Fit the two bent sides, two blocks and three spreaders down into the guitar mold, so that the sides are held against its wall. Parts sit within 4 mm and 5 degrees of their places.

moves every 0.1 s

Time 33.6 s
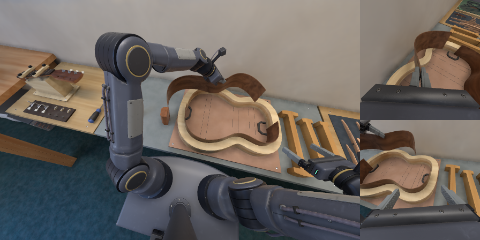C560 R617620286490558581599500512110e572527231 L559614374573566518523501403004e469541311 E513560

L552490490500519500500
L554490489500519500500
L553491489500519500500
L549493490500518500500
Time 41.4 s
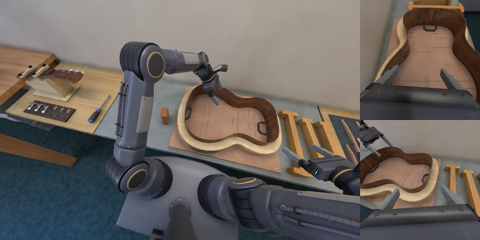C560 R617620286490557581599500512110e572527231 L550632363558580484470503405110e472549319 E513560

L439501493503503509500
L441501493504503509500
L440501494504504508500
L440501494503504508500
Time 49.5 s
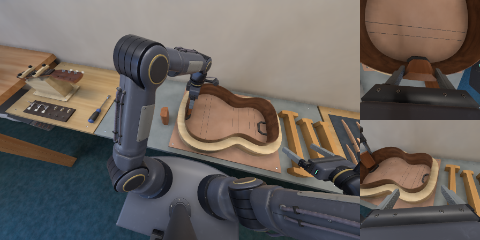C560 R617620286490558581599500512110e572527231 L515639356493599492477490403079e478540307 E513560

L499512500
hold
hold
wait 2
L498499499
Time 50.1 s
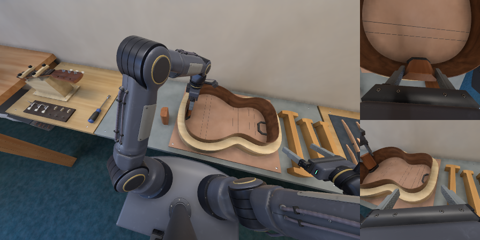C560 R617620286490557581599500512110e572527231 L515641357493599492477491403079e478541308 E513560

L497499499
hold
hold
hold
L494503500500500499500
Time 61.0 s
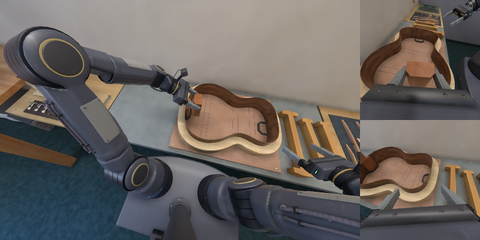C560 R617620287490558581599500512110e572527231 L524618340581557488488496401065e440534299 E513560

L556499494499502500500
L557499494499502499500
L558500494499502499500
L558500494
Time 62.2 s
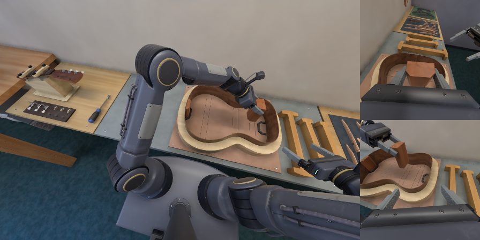C560 R617620286490558581599500512110e571527231 L595618333580556479480492402065e487549312 E513560

L555507496499501499500
L551515496499501499500
L545527496
L532537498500501499500
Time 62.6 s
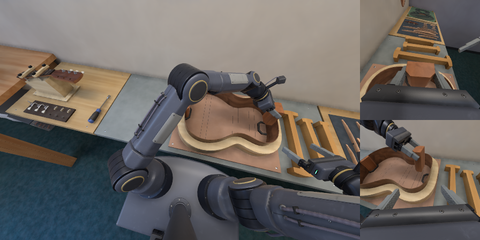C560 R617620286490558581599500512110e571527231 L615622331580555476478490403065e505562311 E513560

L515539500
L503536502
L498529502
L498519500
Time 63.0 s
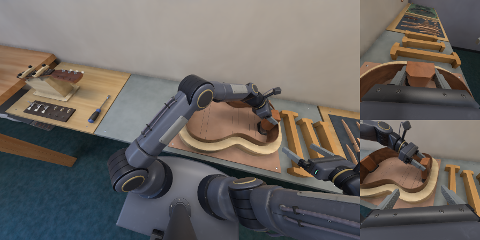C560 R617620286490558581599500512110e571527231 L621638331580554475477490403065e510572315 E513560

L498509500
hold
hold
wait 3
L498498499
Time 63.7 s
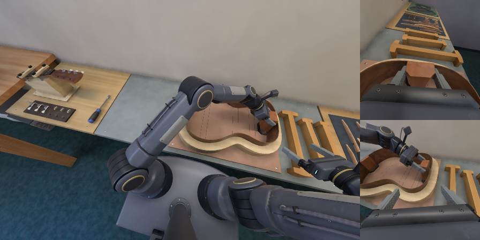C560 R617620286490557581599500512110e571527231 L621641331580555476477490403065e510574315 E513560

hold
hold
hold
L504503499
L508506498
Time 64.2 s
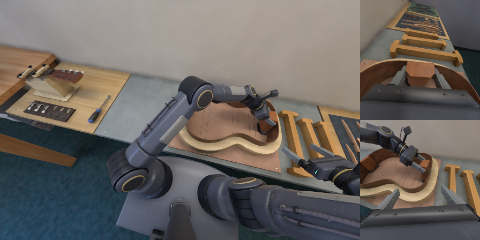C560 R617620286490557581599500512110e571527231 L621641331580555476477490403065e511574315 E513560

L508507497
L504505498
L500505499
L499506499
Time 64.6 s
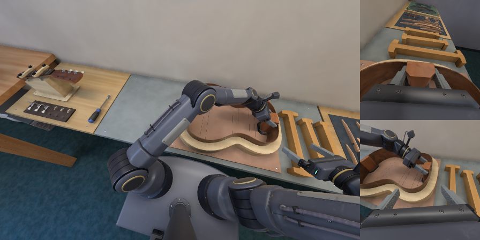C560 R617620286490557581599500512110e571527231 L624644331580555476477490403065e513578315 E513560

L499503500
L500500501
L500499502
L499500500501500500500
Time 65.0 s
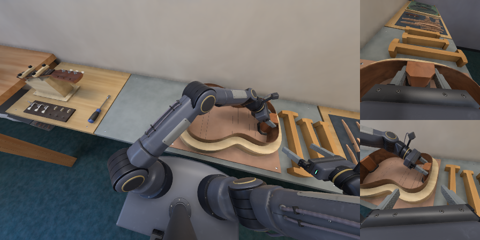C560 R617620286490557581599500512110e571527231 L624645331580555476477490403065e513579315 E513560

L499500499503500500500
L498500497506500499500
L498501496506500499500
L498502497505500500500
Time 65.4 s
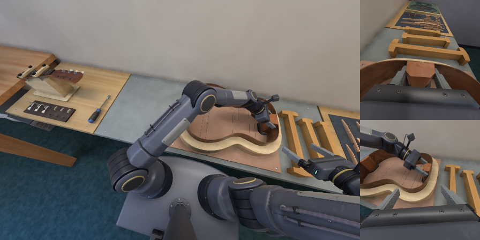C560 R617620287490557581599500512110e571527231 L624646330580556479477496403065e513577314 E513560

L498503497504500500500
L498503497
L498502498
hold
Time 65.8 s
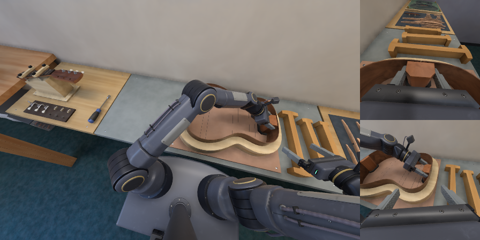C560 R617620287490557581599500512110e571527231 L624647330580556481477500403065e513577314 E513560

hold
R499499499500500500460 L499501499500500500511
R499499499500500500460
R499499499500500500460
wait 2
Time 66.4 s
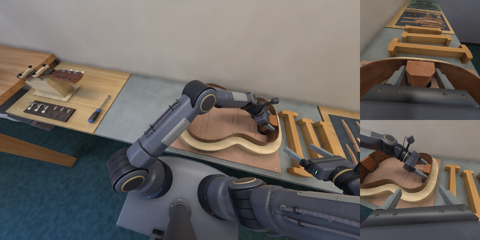C560 R617620286490558581599501512092e571527231 L624648329580557481477500403076e513577314 E513560

R498499500500500500460 L499499499500500500500
R498499499500500500473
hold
R499499499
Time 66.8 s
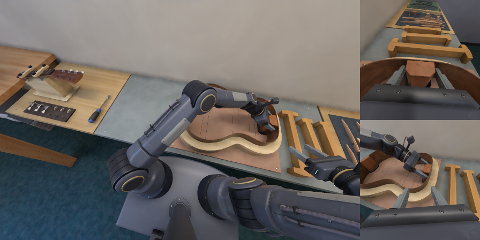C560 R616620286490558581599501512058e571527231 L624648329580557481477500403076e513577314 E513560

hold
R505499503500502500500 L499492499
R516500508498504500500 L499480499
R529500515496508500500 L496465500
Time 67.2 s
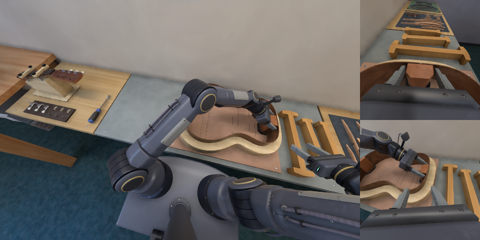C560 R621620289493559580600501508058e573527232 L624643329580557481477500403076e513575313 E513560

R541500522495511499500 L490454501500499500500
R547500525494513499500 L478455504500497500500e481462490
R551501527493513500500 L462463507500495500500
R550507526494513500500 L450477510500494500500
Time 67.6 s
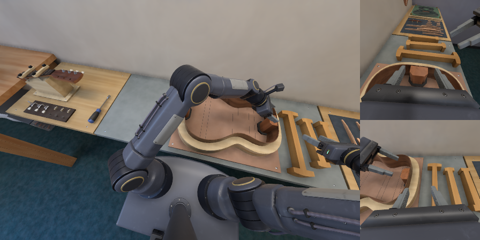C560 R641621299506566575600501491058e580530234 L613627332581557485482500402076e504560310 E513560

R547515525494513500500 L444486512500493500500
R538527520495511499500 L443493512500493500500
R527541513496508499500 L442495512500493500500
R514547506 L442497512500493501500
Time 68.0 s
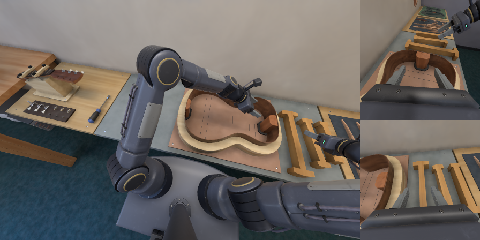C560 R655634307515571569598500478058e594536241 L590624337582556493492500400076e485548313 E513560

R505546502499502500500 L442497512500493501500
R501538499 L442498511500493500500
R499529498 L442498512500493500500
R498519499 L441498512500492500500
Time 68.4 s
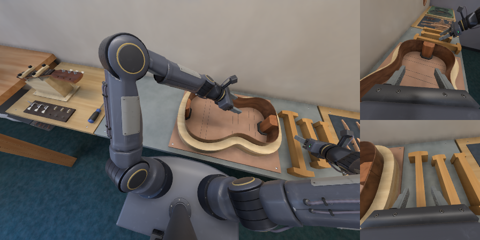C560 R656649307516571569597500477058e605543244 L567623342582557502503500400076e465543314 E513560

L441498512500492500500
L442499512500493500500
L443498512500493500500
L442498512499493501500
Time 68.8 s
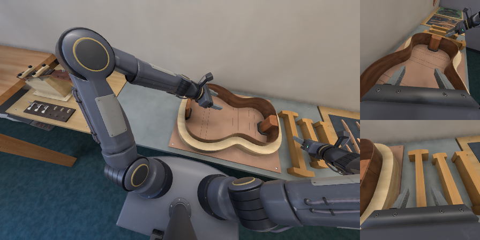C560 R656650307516571569597500477058e607545245 L547622346582556510512500401076e447539310 E513560

R499499499 L442498512500493501500
L442498512500493500500
L443498512500493500500
L442498512500492500500
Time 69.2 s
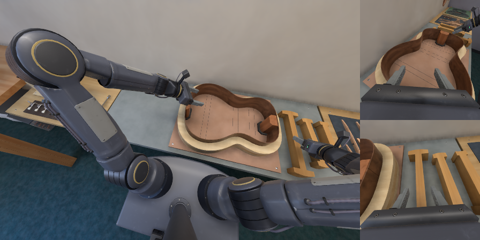C560 R656650307516571569597500477058e607545245 L523622351580557518523500403076e435535300 E513560

L443498511500493500500
L441498512500492500500
L442498512500493501500
L443498512500493501500
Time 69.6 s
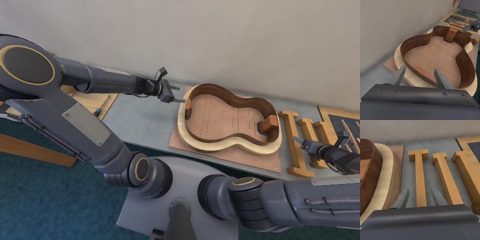C560 R656650307516571569597500477058e607545245 L497621357577557528534500406076e428533290 E513560

L442498512500493500500
L442498512500492500500
L441498512500492500500
L442497512500492500500
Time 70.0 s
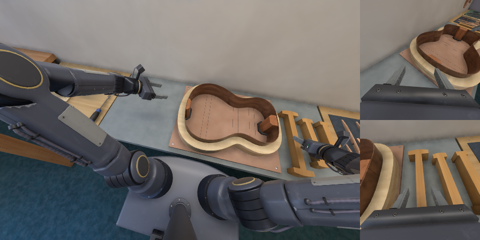C560 R656650307516571569597500477058e607545245 L473620362574557536544500410076e425532284 E513560

L443498512500493500500
L448498511500493500500
L456499509500494500500
L469499506
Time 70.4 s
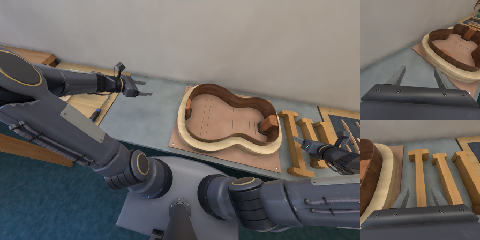C560 R656650307516571569597500477058e607545245 L454620366570557543552500415076e424533284 E513560

L486499502
hold
L500499499500499501500
hold
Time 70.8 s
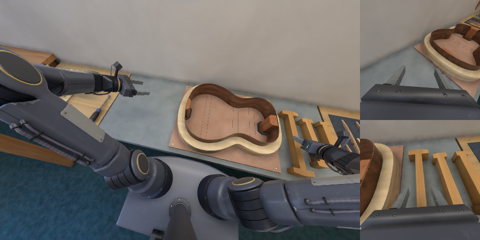C560 R656650307516571569597500477058e607545245 L452619366570557543552500415076e423533284 E513560

L499499499500500500500
hold
L499500499
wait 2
L500500499
hold
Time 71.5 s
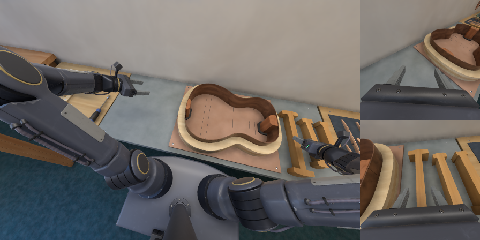C560 R656650307516571569597500477058e607545245 L452620366570557543552500415076e423533285 E513560

L500500498
L500500498
hold
R500500499
R500509503
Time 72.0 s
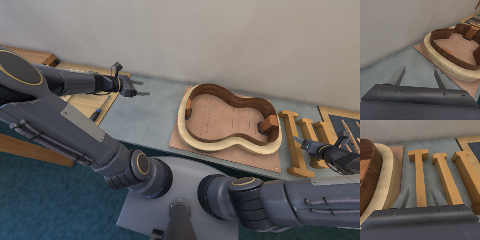C560 R656650307516571569597500477058e607545245 L452620366570557543552500415076e423533284 E513560

R501518507
R502524509
R503523508501501499500
R502519506
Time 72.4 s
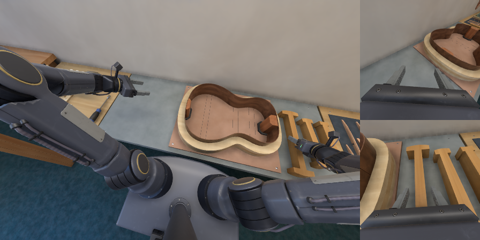C560 R657658310516571569597500477058e613551247 L452620366570557543552500415076e423533284 E513560

R501514505 L499499499
R500507503
hold
hold
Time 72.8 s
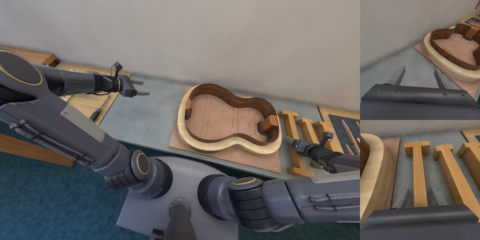C560 R657663312517570569597500476058e616554248 L452620366570557543552500415076e423533284 E513560

hold
R500499500500500500460
R500499500500500500460
R499499499500500500460
hold
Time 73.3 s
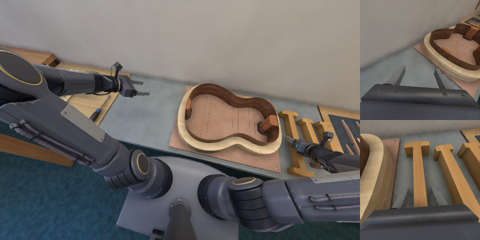C560 R657663312517570569597500476058e616554248 L452620366570557543552500415076e423533284 E513560

hold
R500499499500500500460
R500499500500500500468
hold
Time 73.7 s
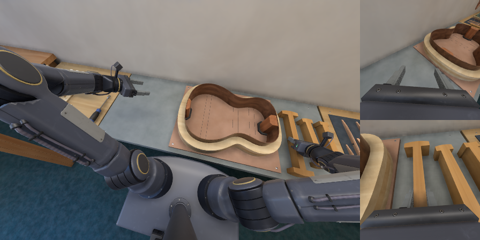C560 R657663312517571569597500476028e616554248 L452620366570557543552500415076e423533284 E513560

R500493500
R500481499
R499465499
R499451499
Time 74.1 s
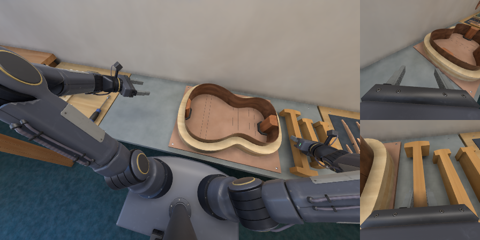C560 R657656312517571569597500476028e611549247 L452620366570557543552500415076e423533284 E513560

R494446501
R485447504
R473455508
R462464513
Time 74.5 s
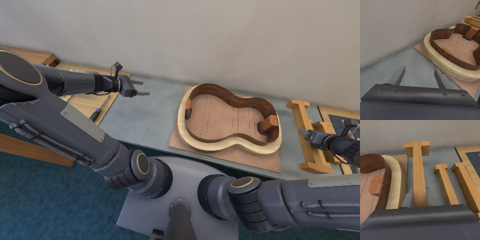C560 R652636314517571568597499476028e597537244 L452620366570557543552500415076e423533284 E513560

R454476515
R449484516500499500500
R448489516
R447492517
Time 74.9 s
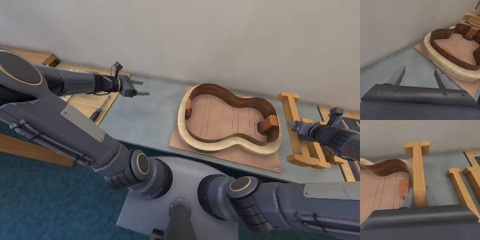C560 R632629320517571568597499476028e586532239 L452620366570557543552500415076e423533284 E513560

R446494517
R448496516500499501500
R457497513
R473497508
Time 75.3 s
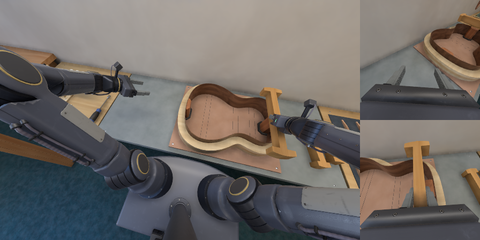C560 R614628327517571568597500477028e583530236 L452620366570557543552500415076e423533284 E513560

R487497504500500500500
R492498502
R492499502
R492498501
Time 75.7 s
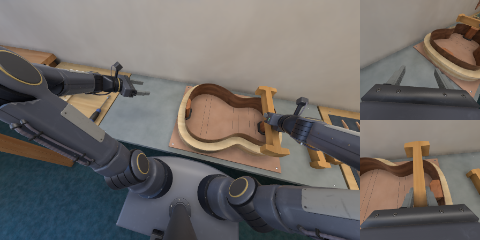C560 R607628329517571568597500477028e582530236 L452620366570557543552500415076e423533284 E513560

R491498501
R491498502
R492498502e496499504
R492498502e495498504
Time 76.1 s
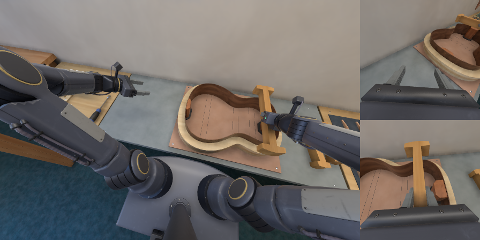C560 R604628330517571568597500476028e582530236 L452620366570557543552500415076e423533284 E513560

R490497502e494498503
R489498503
R486497504
R473497508
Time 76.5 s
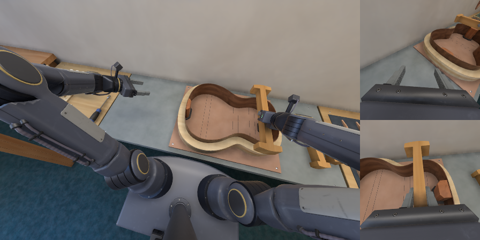C560 R600627331517572568597500476028e581529237 L452620366570557543552500415076e423533284 E513560

R458496512
R448496516499499500500
R446495517e489497520
R446495517e485497523
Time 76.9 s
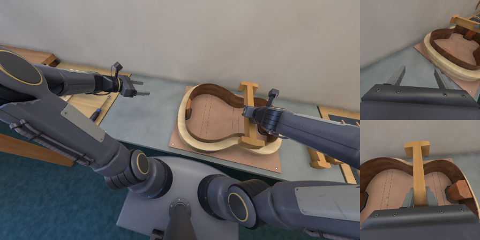C560 R582626337517572567597499476028e578529243 L452620366570557543552500415076e423533284 E513560

R446495517
R447496516
R448496516500499501500
R447496517
